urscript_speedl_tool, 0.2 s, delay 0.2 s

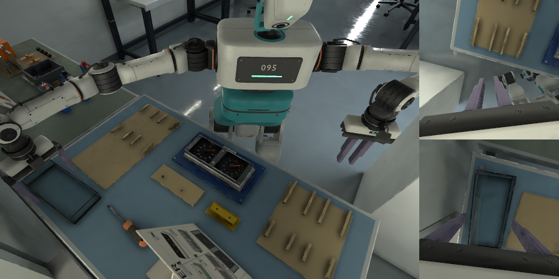R -515 680 393, -1 100 0, 52 0 85, 128. L 448 612 443, 0 100 0, -98 0 21, 26. Base. Camera 748, 0 76 65, 100 -1 0

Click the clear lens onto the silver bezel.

speedl(in_tool([0.001, 0.001, 0.062, 0.02, -0.01, 0.00]), a=5) # right
rq_move(0) # right
speedl(in_tool([0.000, 0.000, 0.000, 0.00, 0.00, 0.00]), a=5) # left
rq_move(204) # left
set_base([0.000, 0.000, 0.00])
